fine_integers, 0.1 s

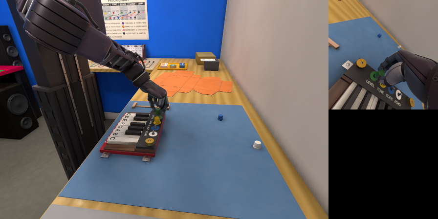R 402 -45 75, 0 0 -100, 97 26 0, 12, tips 12 25 104, 20 49 106, 6 51 105, -8 36 47, -18 35 43. Base. Camera 657 -571 374, -36 81 -46, 92 39 -2
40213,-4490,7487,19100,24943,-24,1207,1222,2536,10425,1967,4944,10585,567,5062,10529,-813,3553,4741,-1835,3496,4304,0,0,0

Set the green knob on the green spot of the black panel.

40256,-4348,7136,19196,25065,-116,0,1327,3680,10115,1878,4353,10362,536,4504,10308,-822,3528,4722,-1789,3421,4369,4,-3,0
